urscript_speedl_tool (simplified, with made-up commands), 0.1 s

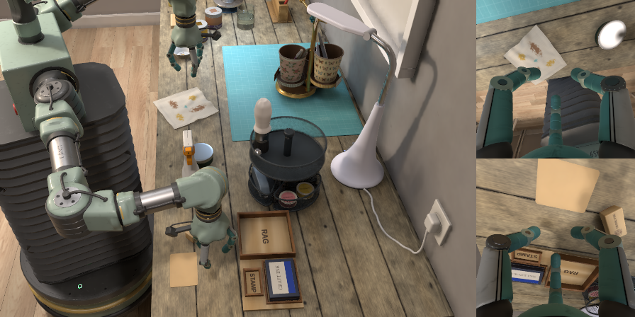R -64 994 704, 0 100 0, 22 0 98, 53, tips 0 -35 147, 30 18 147, -30 17 147. L -151 839 1290, 0 100 0, 42 0 -91, 53, tips 0 35 147, 30 -17 147, -30 -17 147. Base. Camera 1065, 0 69 72, 100 0 0

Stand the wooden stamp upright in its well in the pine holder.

right: speedl(in_tool([0.037, 0.035, -0.016, -0.01, 0.01, 0.26]), a=5)
right: rq_move(158)
right: set_thumb([0.000, 0.000, 0.000])
right: set_index([0.000, 0.000, 0.000])
right: set_middle([0.000, 0.000, 0.000])
left: speedl(in_tool([0.000, 0.000, 0.000, 0.00, 0.00, 0.00]), a=5)
left: rq_move(158)
left: set_thumb([0.000, 0.000, 0.000])
left: set_index([0.000, 0.000, 0.000])
left: set_middle([0.000, 0.000, 0.000])
set_base([0.000, 0.000, 0.00])
